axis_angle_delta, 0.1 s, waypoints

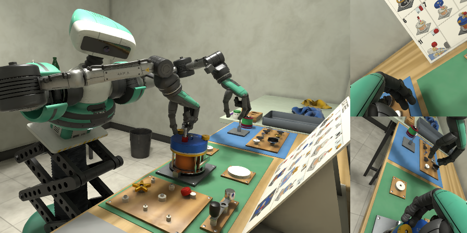R 546 -10 116, 1 -1 -100, 29 96 -1, 26, tips 15 26 124, 23 67 125, 6 67 125, -10 40 66, -22 39 59. L 637 235 132, 0 0 -100, -100 -9 0, 29, tips 15 -24 124, 24 -69 125, 6 -69 125, -10 -40 66, -22 -40 59. Base. Camera 923 -683 356, -49 83 -25, 85 52 5

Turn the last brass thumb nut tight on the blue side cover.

right position: 0.1 -0.2 0.0; rotation: 0.01 0.02 1.00 27.5; gripper: 2.4; thumb: -0.1 0.0 0.0; index: 0.0 -0.1 0.0; middle: 0.0 -0.1 0.0; ring: 0.0 0.0 -0.1; little: 0.0 0.0 0.0
left position: 0.0 0.1 0.0; gripper: 2.9; thumb: 0.0 0.1 0.1; index: 0.0 0.0 0.0; middle: -0.1 0.0 0.1; ring: 0.0 0.0 -0.1; little: 0.0 0.0 0.0
base: -0.1 0.0 0.0
